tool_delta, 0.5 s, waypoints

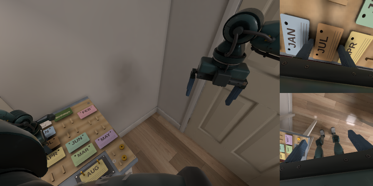R 219 293 299, 0 100 0, 94 0 -35, 110. L -446 608 285, 0 100 1, 65 1 -76, 66. Base. Head 20 43. Camera 629, 0 68 73, 100 0 0

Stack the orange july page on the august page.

R500500500500500500500 L499499500500499500483 B500500500 E499500
